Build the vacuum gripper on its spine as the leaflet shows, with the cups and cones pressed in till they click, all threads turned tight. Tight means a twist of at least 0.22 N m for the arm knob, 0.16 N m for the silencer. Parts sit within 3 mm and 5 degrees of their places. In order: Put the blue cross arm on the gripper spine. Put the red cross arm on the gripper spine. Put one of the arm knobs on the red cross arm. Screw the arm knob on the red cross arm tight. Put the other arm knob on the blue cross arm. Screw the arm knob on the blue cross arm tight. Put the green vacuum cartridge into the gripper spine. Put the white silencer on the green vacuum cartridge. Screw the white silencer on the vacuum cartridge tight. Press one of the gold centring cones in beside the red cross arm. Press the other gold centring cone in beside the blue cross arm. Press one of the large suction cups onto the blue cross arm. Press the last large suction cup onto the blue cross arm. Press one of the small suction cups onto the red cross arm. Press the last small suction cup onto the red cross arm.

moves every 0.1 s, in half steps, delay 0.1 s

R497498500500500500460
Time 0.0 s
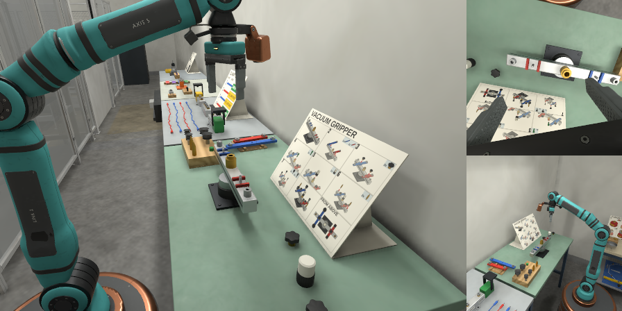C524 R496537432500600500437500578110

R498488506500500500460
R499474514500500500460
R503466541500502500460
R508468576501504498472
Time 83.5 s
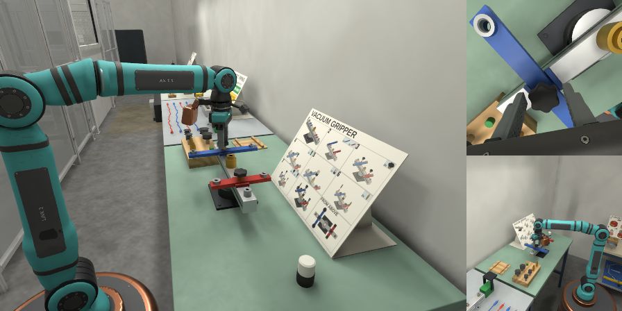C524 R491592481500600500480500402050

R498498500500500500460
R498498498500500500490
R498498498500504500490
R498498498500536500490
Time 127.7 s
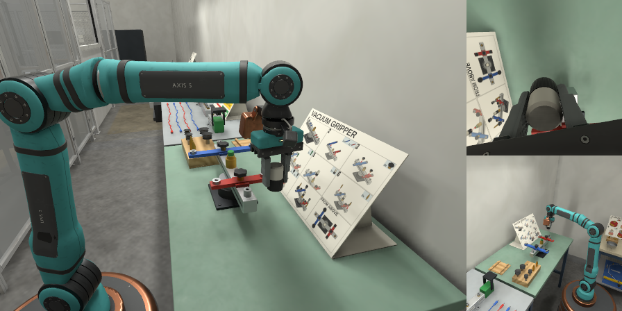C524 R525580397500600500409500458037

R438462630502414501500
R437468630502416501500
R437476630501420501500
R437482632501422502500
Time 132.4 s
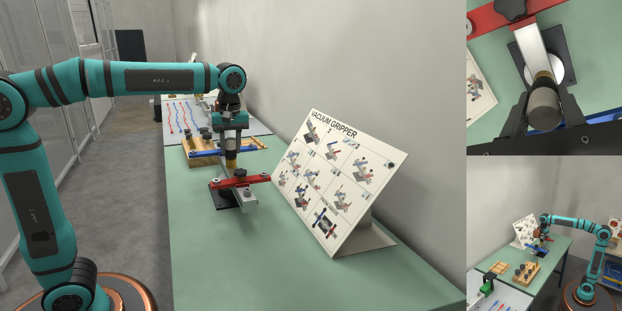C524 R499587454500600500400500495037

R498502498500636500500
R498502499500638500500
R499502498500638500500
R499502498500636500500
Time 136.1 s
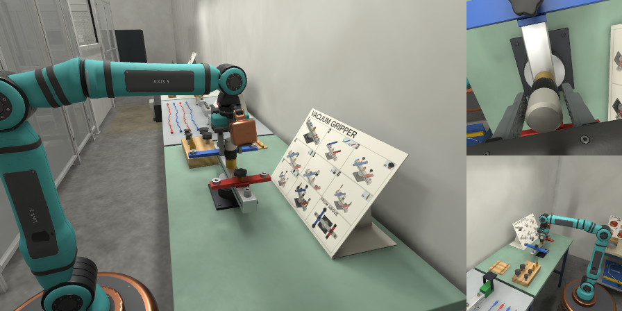C524 R499588453500600500592500539049

R497496501500362500500
R497498500500362500500
R497498500502362499500
R497498499502362499500
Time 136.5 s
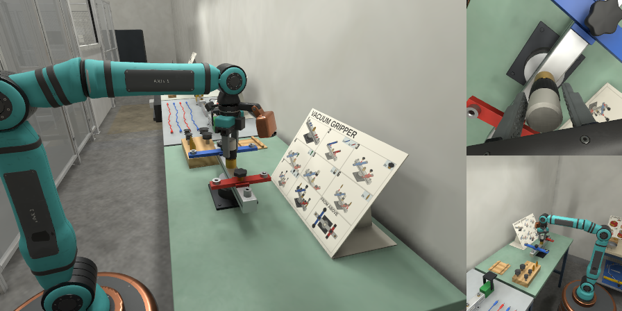C524 R498588453500600499534501594049

R498498499502362500500
R498498500500364498500
R498498500500364498500
R498498499500364500500
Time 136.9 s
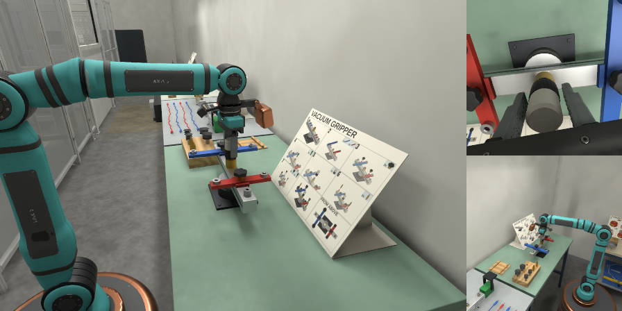C524 R499588453500600500455500589049

R497498501500362500500
R497498500500362500500
R497498499500362500500
R497496499500362500500
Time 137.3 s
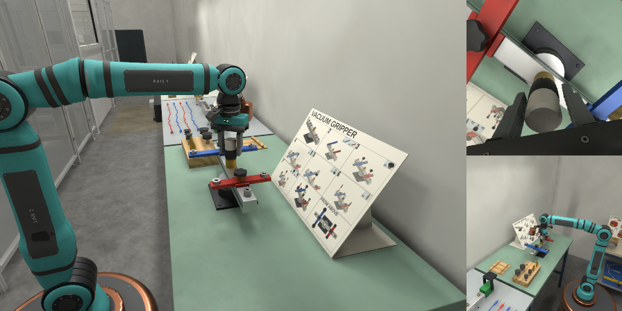C524 R498588454500600500404500529049

R498498498500362500500
R498498500500362500500
R498498500500362502500
R498498499499362502500
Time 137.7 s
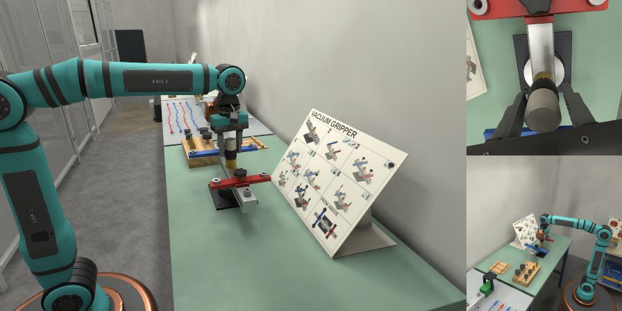C524 R498588453501600500413501450049

R498498499499362502500
R499498499500364500500
R497496499500370500500
R498498501500408500500
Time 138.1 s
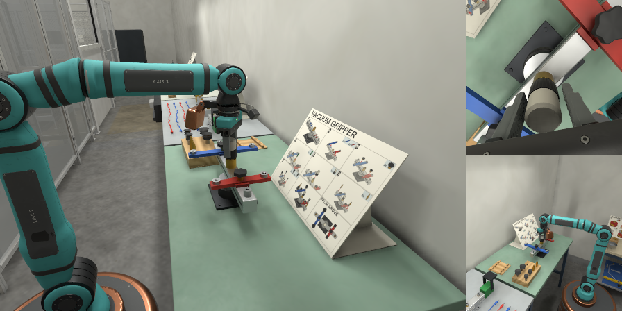C524 R498588453500600500477500403049

hold
R498498500
hold
R498496500500500500500
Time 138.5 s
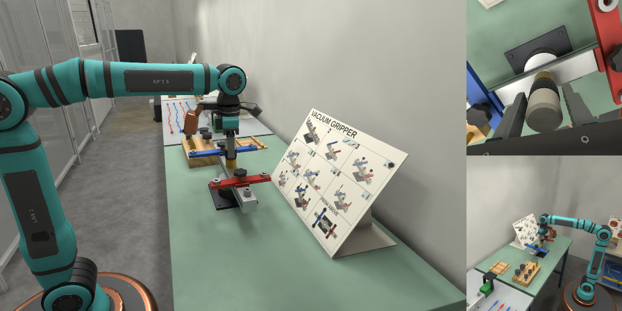C524 R498588453500600500507500400049

hold
R498498500
R498498498500500500460
R498498498500500500460
R498498500500500500460
R498498500500500500490
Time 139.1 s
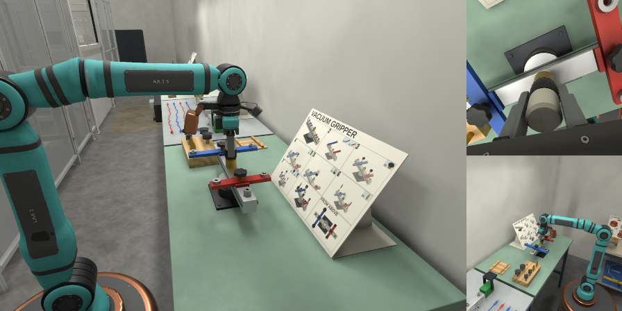C524 R498588453500600500507500400037

R498498500500508500490
R498498500500546500490
R498498500500590500500
R498498498500622500500
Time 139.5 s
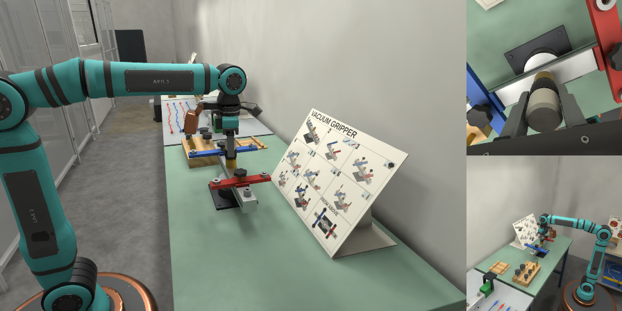C524 R498588453500600500501500400037

R498498498500634500500
R497498499500636500500
R497498499500638500500
R496498498500638500500
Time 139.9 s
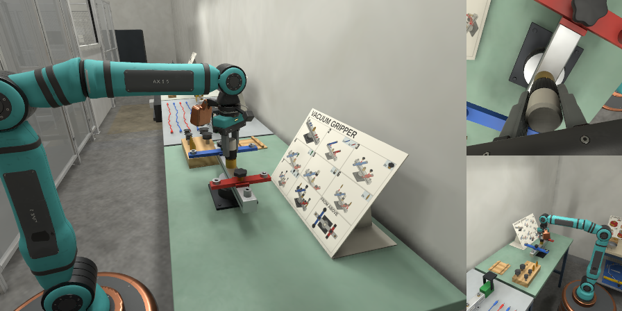C524 R498588453500600500433500426037

R497498498500638500500
R496498498500638500500
R496498499500638500500
R496498498500638500500
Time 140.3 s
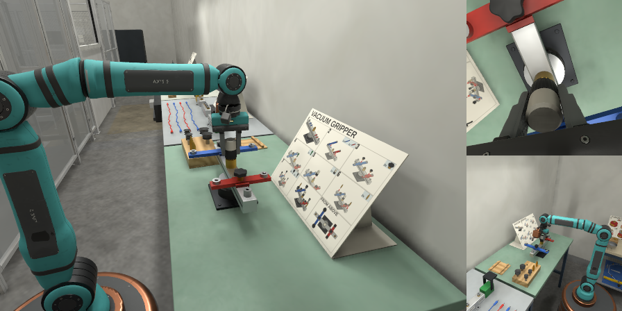C524 R499588454500600500400500498037

R496498499500638500500
R497498499500638500500
R496498498500638500500
R496498499500638500500
